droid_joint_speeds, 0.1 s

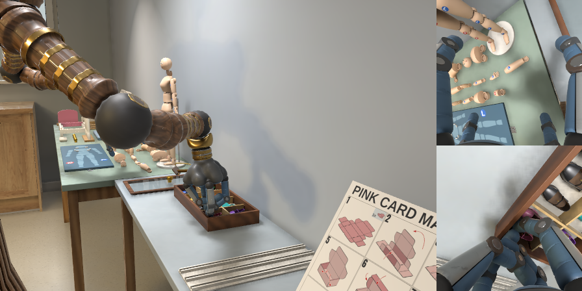R joints 51 57 -106 103 45 -87 66, 614 -199 37, 11 -11 -99, 99 -10 12, 0, tips 0 35 114, 20 0 179, 2 -8 137, 11 -1 159. L joints 107 69 -129 144 8 -81 165, 447 467 180, 52 35 -78, 45 -89 -10, 195, tips 0 110 179, 110 0 179, 0 -110 179, -110 0 179. Torso joints 461. Base. Camera 278 -1301 500, 30 93 -21, 95 -31 0

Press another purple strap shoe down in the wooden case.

[0.01, 0.02, 0.03, 0.06, 0.03, -0.05, 0.01, 1.00, 0.000, 0.001, -0.013, 0.000, 0.000, 0.000, 0.000, 0.000, 0.000, 0.000, 0.000, 0.000, 0.00, 0.00, 0.00, 0.00, 0.00, 0.00, 0.00, 0.00, 0.000, 0.000, 0.000, 0.000, 0.000, 0.000, 0.000, 0.000, 0.000, 0.000, 0.000, 0.000, 0.000, 0.000, 0.000, 0.00]
